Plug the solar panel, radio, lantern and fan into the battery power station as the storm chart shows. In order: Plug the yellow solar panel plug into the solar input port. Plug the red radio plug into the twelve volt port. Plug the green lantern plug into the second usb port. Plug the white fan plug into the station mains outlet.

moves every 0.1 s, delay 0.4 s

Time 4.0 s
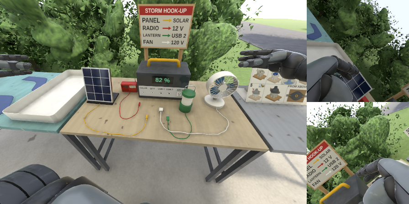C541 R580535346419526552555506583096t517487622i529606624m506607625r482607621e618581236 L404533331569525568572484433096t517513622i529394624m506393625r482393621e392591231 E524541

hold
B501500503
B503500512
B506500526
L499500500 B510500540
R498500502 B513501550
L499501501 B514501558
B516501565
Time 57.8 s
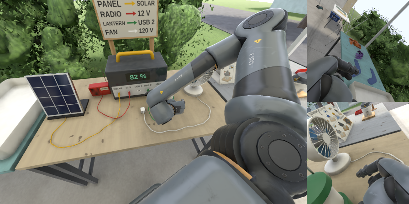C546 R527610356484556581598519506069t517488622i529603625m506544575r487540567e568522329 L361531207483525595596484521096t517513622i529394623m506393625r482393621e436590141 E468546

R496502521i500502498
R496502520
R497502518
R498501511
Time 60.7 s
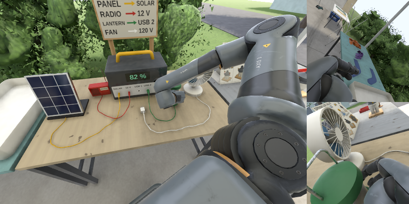C546 R532613377484556581598519506039t515507624i527583625m506544567r487540560e575525326 L361531207483525595596484521096t517513622i529394623m506393625r482393621e436590141 E468546

Rt501507500i499493500m500500501r500500501
Rt499500500i500501500m500500502r500499501
Rt500499500i500501500
R500501501t500499500i500502500
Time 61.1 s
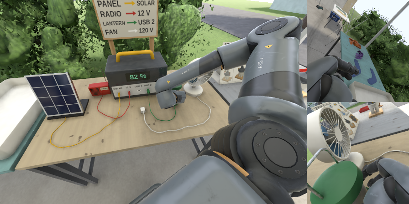C546 R532613377484556581598519506039t516507624i527582625m506544564r487541557e576525326 L361531207483525595596484521096t517513622i529394623m506393625r482393621e436589141 E468546

Rt501499500i500502500
Rt501497500i501505500m500500501r500500501
Rt501491500i501510500m500499505r500500504
Rt501491500m500500506r500499506
Rt501496500m500500506r500499506
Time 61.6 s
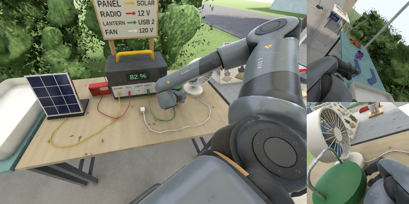C546 R532613377484556581598519506043t515504623i527584625m506544565r487541558e576525326 L361531207483525595596484521096t517513622i529394623m506393625r482393621e436590141 E468546

Rm500500502r500500505
Rt500502500m500500503
Rm500500503
Rm500501504
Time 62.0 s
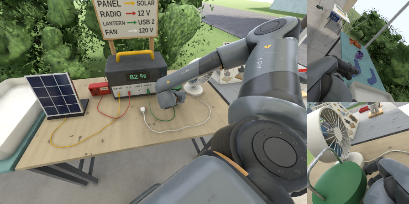C546 R532613377484556581598519506055t516497624i528593625m506543570r487540561e576525326 L361531207483525595596484521096t517513622i529394623m506393625r482393621e436590141 E468546

Rm500501504
hold
Rm500500503
hold
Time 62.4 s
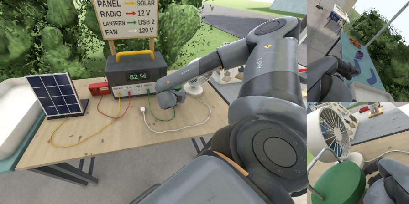C546 R532613377484556581598519506055t517497624i528595625m506543573r487540566e576525326 L361531207483525595596484521096t517513622i529394623m506393625r482393621e436590141 E468546

R501500498m500500501
R503498486
R505496472t500503500i500498500m500500498
R503494461t500509500i499493500
R497494460t500512500i499489500
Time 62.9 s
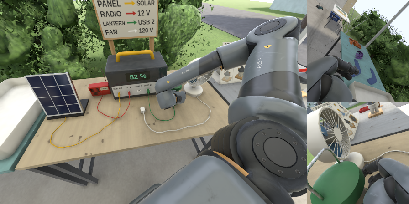C546 R532613377484556581598519506055t517497624i528595625m506544577r487540566e576525326 L361531207483525595596484521096t517513622i529394623m506393625r482393621e436590141 E468546

R478496469498501498500t500512500i499489500
R458499480495503496500t500511500i499490500
R447501487493503496500t500501500i500499500e438502526
R445503489493503496500t501506499i500494499m500500498r500500499e439505520
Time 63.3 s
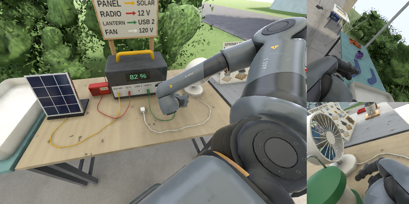C546 R534612366484556581598519506051t517501624i528592625m506544576r487540566e579525324 L361531207483525595596484521096t517513622i529394623m506393625r482393621e436589141 E468546

R446506488493503497500t500501500i500496500m500500499r500500501e441511515
R447510487493503497500t500502500i500495500e438510508
R448512486493503497500m500500501r500500501e437506501
R449513486493503497500t500509499i499491498m500500499r500500498e440504495
